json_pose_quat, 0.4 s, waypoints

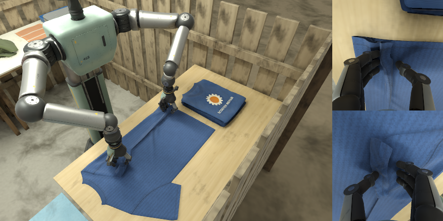R 514 -203 26, -1 0 -100, -82 -58 0, 40, tips 0 -30 145, 23 28 147, 0 28 147, -23 28 147. L 434 231 26, 0 0 -100, 100 9 0, 36, tips 0 28 145, 23 -26 147, 0 -26 147, -23 -26 147. Base. Camera 1139 -469 1056, -50 48 -72, 71 71 -2
{"right": {"position": [0.514, -0.203, 0.026], "rotation": [0.001, 0.888, -0.460, -0.002], "gripper": 0.040, "thumb": [0.000, -0.030, 0.145], "index": [0.023, 0.028, 0.147], "middle": [0.000, 0.028, 0.147], "ring": [-0.023, 0.028, 0.147]}, "left": {"position": [0.434, 0.231, 0.026], "rotation": [0.000, -0.675, -0.738, -0.003], "gripper": 0.036, "thumb": [0.000, 0.028, 0.145], "index": [0.023, -0.026, 0.147], "middle": [0.000, -0.026, 0.147], "ring": [-0.023, -0.026, 0.147]}, "base": [0.000, 0.000, 0.000]}

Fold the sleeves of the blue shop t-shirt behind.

{"right": {"position": [0.592, -0.149, 0.035], "gripper": 0.041, "middle": [0.000, 0.029, 0.146]}, "left": {"position": [0.507, 0.239, 0.036], "thumb": [0.000, 0.027, 0.146], "index": [0.023, -0.027, 0.147]}}
